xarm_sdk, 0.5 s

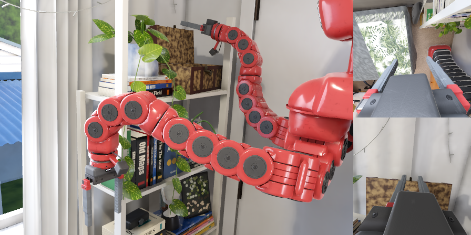R 758 -59 1763, 97 15 21, 15 -99 0, 32. L 489 561 1234, 0 0 -100, 0 -100 0, 80. Camera -124 1009 1657, 63 -74 -21, -75 -66 4
right.set_servo_cartesian([757.7, -58.9, 1763.3, 0.7, -77.8, -171.8])
right.set_gripper_position(338)
left.set_servo_cartesian([489.5, 560.6, 1234.2, 179.9, 0.1, 0.1])
left.set_gripper_position(850)

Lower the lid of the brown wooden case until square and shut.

right.set_servo_cartesian([803.0, -48.9, 1756.2, 1.3, -77.9, -171.9])
left.set_servo_cartesian([489.8, 560.8, 1233.9, 179.9, 0.0, 0.1])
